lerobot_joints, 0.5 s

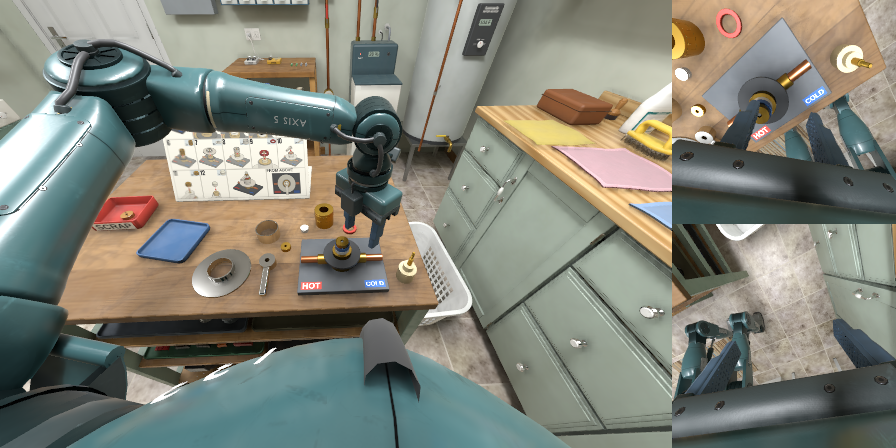R joints 27 103 -7 114 -70 104 -158, 311 -438 256, 0 0 -100, 0 -100 0, 110. L joints 104 17 -102 98 -77 81 39, 419 15 133, -1 1 -100, -64 -77 0, 57. Torso joints 339. Base. Head 10 46. Camera 109 14 468, 69 12 -72, 17 -99 0
{"right_j1.pos": 27.2, "right_j2.pos": 103.3, "right_j3.pos": -6.7, "right_j4.pos": 113.9, "right_j5.pos": -70.1, "right_j6.pos": 103.9, "right_j7.pos": -157.6, "right_grip.pos": 100, "left_j1.pos": 104.1, "left_j2.pos": 17.1, "left_j3.pos": -101.6, "left_j4.pos": 98.3, "left_j5.pos": -77.4, "left_j6.pos": 81.3, "left_j7.pos": 39.2, "left_grip.pos": 51, "t1.pos": 339.2, "forward.pos": 0.0, "left.pos": 0.0, "turn_left.pos": 0.0, "pan.pos": 9.7, "tilt.pos": 45.7}

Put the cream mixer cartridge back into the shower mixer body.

{"right_j1.pos": 27.1, "right_j2.pos": 103.3, "right_j3.pos": -6.5, "right_j4.pos": 113.9, "right_j5.pos": -70.1, "right_j6.pos": 103.9, "right_j7.pos": -157.5, "right_grip.pos": 100, "left_j1.pos": 101.6, "left_j2.pos": -1.5, "left_j3.pos": -99.8, "left_j4.pos": 81.5, "left_j5.pos": -76.6, "left_j6.pos": 82.2, "left_j7.pos": 24.6, "left_grip.pos": 51, "t1.pos": 339.2, "forward.pos": -0.2, "left.pos": 0.1, "turn_left.pos": 0.0, "pan.pos": 9.7, "tilt.pos": 45.7}
